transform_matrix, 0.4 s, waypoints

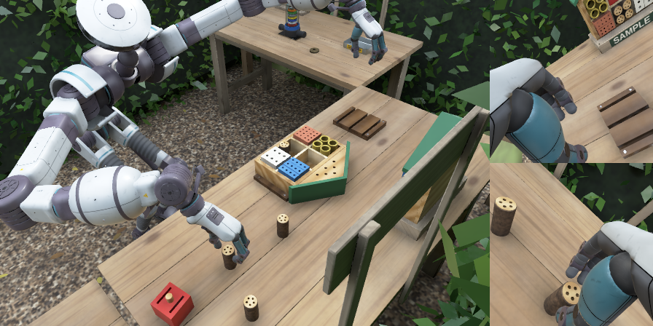R 847 -420 81, 0 0 -100, 100 -1 0, 47, tips 21 24 153, 30 91 155, 6 91 155. L 941 470 244, 0 0 -100, -95 30 0, 51, tips 21 -23 153, 30 -94 155, 6 -94 154. Camera 1230 -882 940, -40 62 -68, 87 49 -7
right matrix: 0.009 1.000 -0.003 0.847 1.000 -0.009 0.004 -0.420 0.004 -0.003 -1.000 0.081; gripper: 0.047; thumb: 0.021 0.024 0.153; index: 0.030 0.091 0.155; middle: 0.006 0.091 0.155
left matrix: -0.302 -0.953 0.005 0.941 -0.953 0.302 0.002 0.470 -0.003 -0.004 -1.000 0.244; gripper: 0.051; thumb: 0.021 -0.023 0.153; index: 0.030 -0.094 0.155; middle: 0.006 -0.094 0.154

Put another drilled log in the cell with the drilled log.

right matrix: 0.009 1.000 0.004 0.847 1.000 -0.009 -0.001 -0.420 -0.001 0.004 -1.000 0.070; gripper: 0.030; thumb: 0.021 0.033 0.153; index: 0.030 0.081 0.155; middle: 0.006 0.083 0.155
left matrix: -0.302 -0.953 0.005 0.940 -0.953 0.302 0.002 0.471 -0.003 -0.004 -1.000 0.244; thumb: 0.021 -0.022 0.153
